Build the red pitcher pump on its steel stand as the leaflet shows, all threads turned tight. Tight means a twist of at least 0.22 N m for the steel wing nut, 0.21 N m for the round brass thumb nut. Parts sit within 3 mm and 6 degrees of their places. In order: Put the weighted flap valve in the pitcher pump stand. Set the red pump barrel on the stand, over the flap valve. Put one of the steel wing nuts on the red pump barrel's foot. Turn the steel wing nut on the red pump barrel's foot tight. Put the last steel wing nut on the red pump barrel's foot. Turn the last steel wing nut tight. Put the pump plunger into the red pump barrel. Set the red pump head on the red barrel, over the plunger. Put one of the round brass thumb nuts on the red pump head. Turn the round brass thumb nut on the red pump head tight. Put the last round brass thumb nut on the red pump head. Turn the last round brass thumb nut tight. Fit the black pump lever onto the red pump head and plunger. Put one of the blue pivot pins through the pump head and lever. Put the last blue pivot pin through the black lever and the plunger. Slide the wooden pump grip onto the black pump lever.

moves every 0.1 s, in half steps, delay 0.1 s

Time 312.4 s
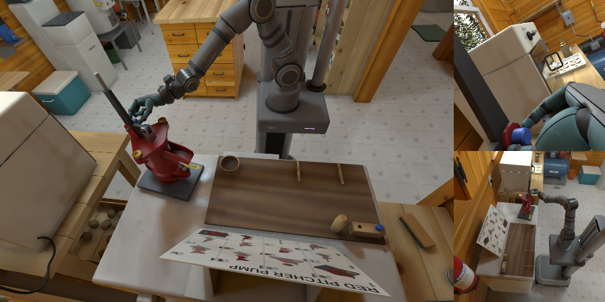C551 R418611373469527409405500533014t513521604i513558605m505537554e518560437

Rm500500505
R502500507m500500505
R507500520
R511500532
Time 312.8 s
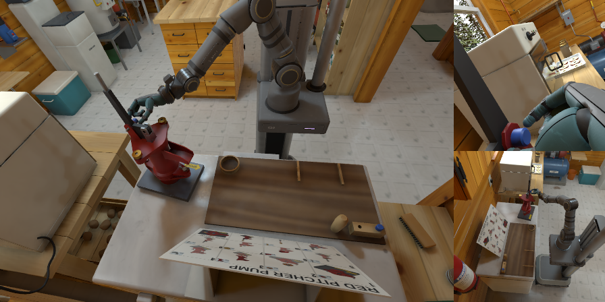C551 R418611374469527409406500533018t513518604i513561605m505537561e518560437

R513498539m500500501
R511500534m500500501
R507500520
hold
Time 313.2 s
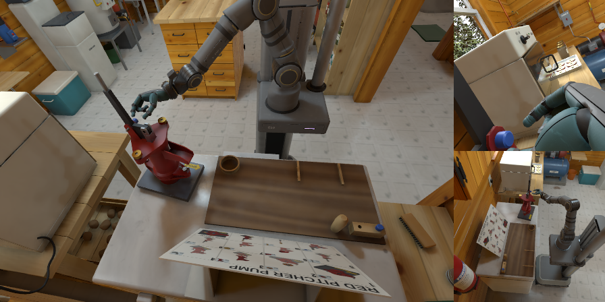C551 R420611380469527409406500533018t513518604i513561605m505537562e521559439

hold
hold
hold
hold
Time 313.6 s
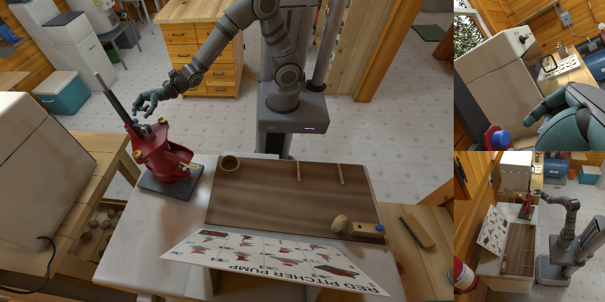C551 R421611380469527409406500533018t513518604i513561605m505537562e521558439

hold
R503496499
R517486506504494500500
R536474512511484500500
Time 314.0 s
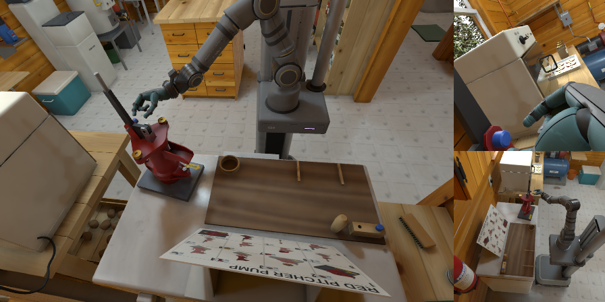C551 R421611380469527409405500533018t513518604i513561605m505537562e521558439

R572468508522470500500
R604470496534456500500
R632486479542444501500
R648504466548438503500
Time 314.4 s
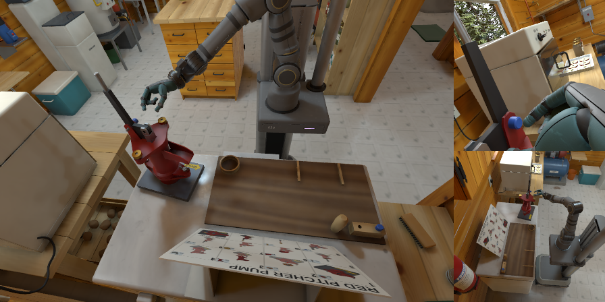C551 R433606381485539409401497515018t513518604i513561605m505537562e531555440

R656522456547436505500
R659532453546436509500e584496481
R660538451543436512500e581502479
R658542449542436514500
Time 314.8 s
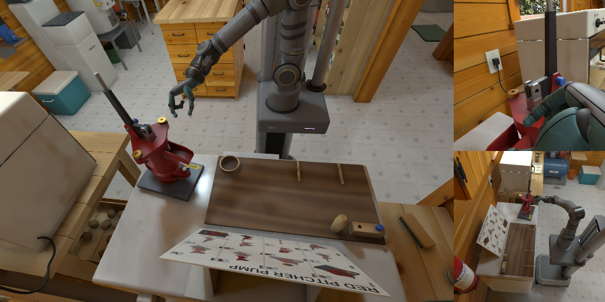C551 R460610375513561422402493479018t513518604i513561605m505537562e546553437

R659542447541436516500
R659542447539436515500
R661542447538438519500e575516494
R662542446535438520500e573518500
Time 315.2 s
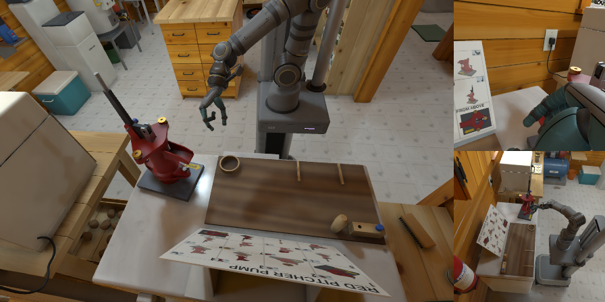C551 R487617367530579446417494445018t513518604i513561605m505537562e559554435

R660542443529438524500e571520505
R660542443526440527500e563522515
R660544443521440529500e554520520
R661542441518442530500e545518521
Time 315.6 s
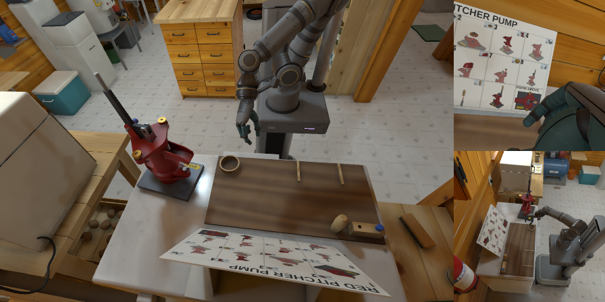C551 R513625359532591472441496419018t513518604i513561605m505537562e571557435

R658544438516442532500e530514518
R655544435514444531500e518508509
R655544430511446532500e506504496
R653544423507448533500e503502480
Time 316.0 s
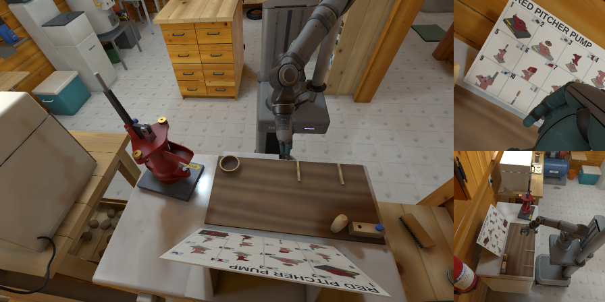C551 R539633349520598490471496404018t513518604i513561605m505537562e578560438

R653544419504450534500e512510464
R650542413501450532500e530524449
R644542407499454530500e549542437
R640542401499456530500e565560428
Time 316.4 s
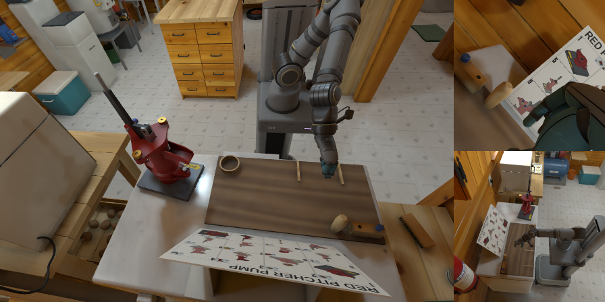C551 R564640336502600497501497400018t513518604i513561605m505537562e580562434

R636544395498460529500e569576424
R630546393496462528500e566590422
R619546395495464526500e554596424
R603546402496468522500
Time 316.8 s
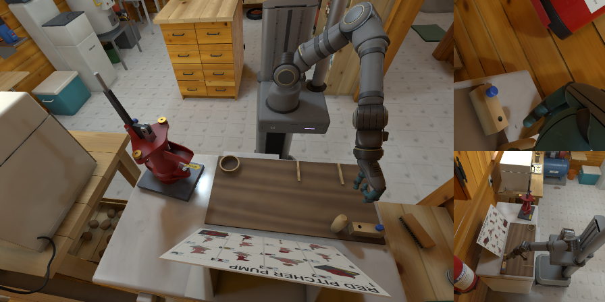C551 R586647319485599495524499403018t513518604i513561605m505537562e592574422

R576544418496476516500
R547540437498484510500
R521526461
hold
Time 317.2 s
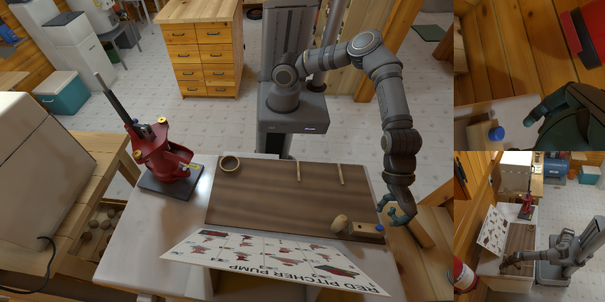C551 R598655306476597491537501407018t513518604i513561605m505537562e597588411

hold
R499498497498500499500
hold
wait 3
R496498500
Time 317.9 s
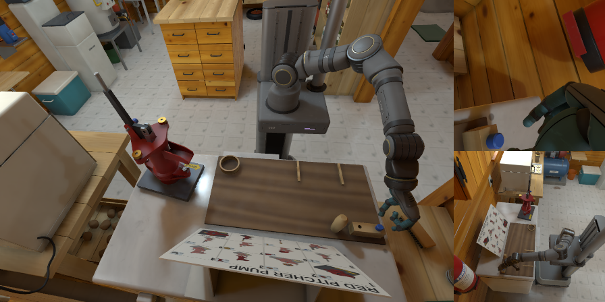C551 R599656305476597491538500407018t513518604i513561605m505537562e597591409

hold
hold
hold
R496514499
R494530498
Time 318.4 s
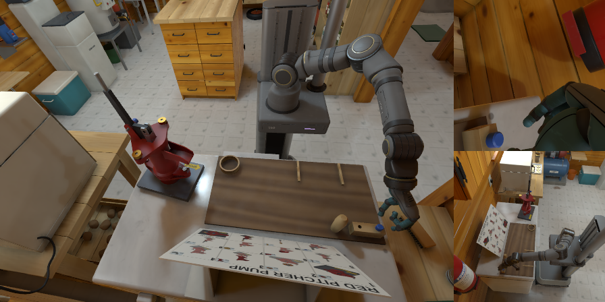C551 R599656305476597491538500407018t513518604i513561605m505537562e597590409

R494546498498500499500
R496548499
R496542499
R498532499
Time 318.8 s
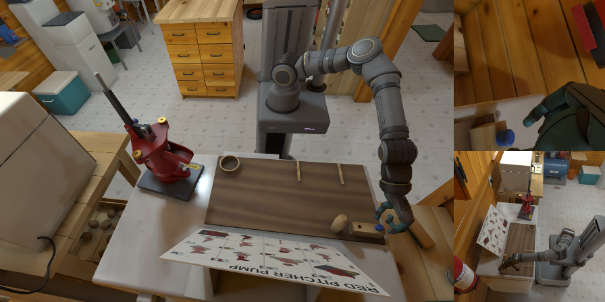C551 R598662305476597490538500407018t513518604i513561605m505537562e597592407

hold
hold
R498502499
hold
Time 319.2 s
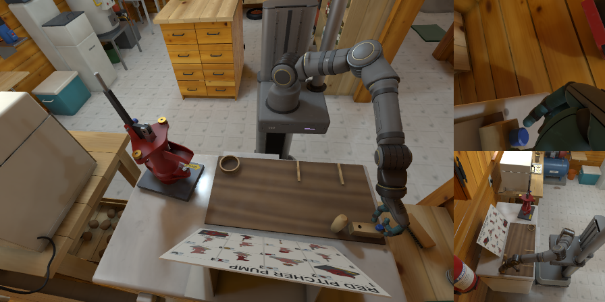C551 R598666305476597490538499407018t513518604i513561605m505537562e597594406

hold
hold
Rt500504500i500496500
hold
Ri500496500
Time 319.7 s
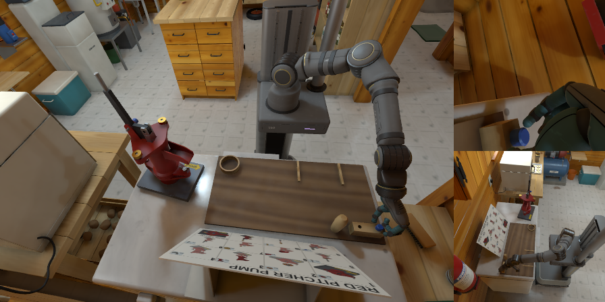C551 R598666304476597490538499407015t513520604i513559605m505537562e597594406

Rt500503500i500496500
Ri500496500
Rt500503500i500496500
Ri500496500
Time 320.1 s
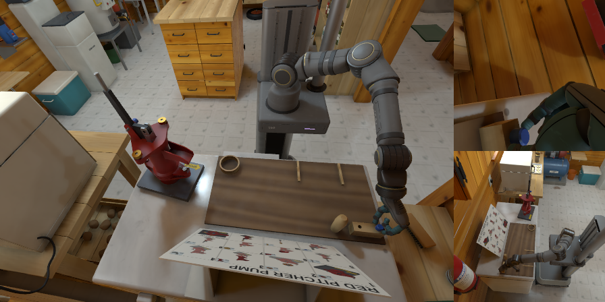C551 R598666304476597490538499407010t513523604i513555605m505537562e597594406

Rt500503500i500496500
Rt500501500i500499500
Rt500508498i501491497m500500499
Rt501519493i503481492m500500497
Rt503526489i505475488
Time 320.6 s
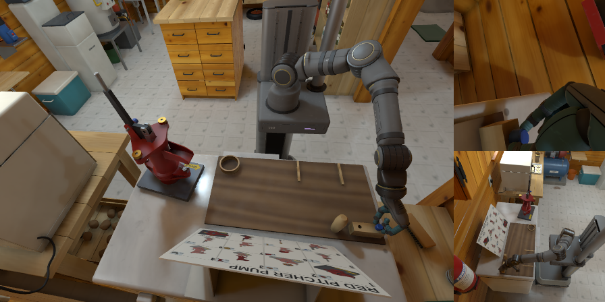C551 R598666304476597490538499407007t513525604i513552605m505537562e597594406

R497490501m500500497
R497472501t502518494i503482493m500500497
R497456501t501510497i502489496
R497446501m500500497
